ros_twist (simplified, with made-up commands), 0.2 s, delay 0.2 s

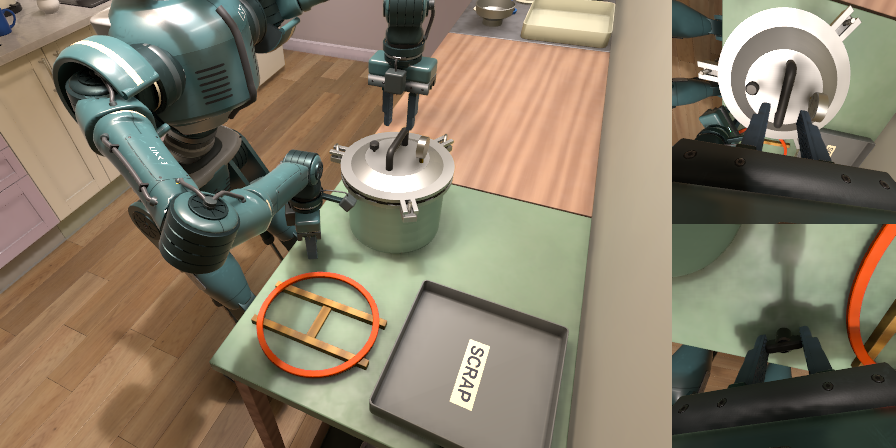R 307 -83 783, 0 -1 -100, 49 -87 1, 38. L 435 75 1031, 0 0 -100, 100 0 0, 34. Base. Camera 671 -633 1486, -34 63 -70, 90 44 -5

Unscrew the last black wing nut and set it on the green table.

right_twist: {linear: {x: 0.002, y: -0.002, z: -0.003}, angular: {x: 0.00, y: 0.00, z: 0.00}}
right_gripper: {position: 0.028}
left_twist: {linear: {x: 0.000, y: 0.000, z: 0.000}, angular: {x: 0.00, y: 0.00, z: 0.00}}
left_gripper: {position: 0.034}
cmd_vel: {linear: {x: 0.000, y: 0.000}, angular: {z: 0.00}}
